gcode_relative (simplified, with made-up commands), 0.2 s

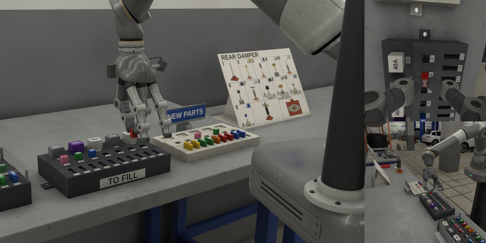R 574 256 968, -7 -2 -100, -95 -30 8, 4, tips 0 -16 175, 30 96 176, 0 12 177, -30 94 176. Camera -499 547 1317, 89 -35 -29, -35 -94 4

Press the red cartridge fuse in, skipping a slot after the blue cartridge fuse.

G91 G1 X-10.2 Y26.7 Z-2.9 A-0.1 B0.4 C-0.1 S0.0
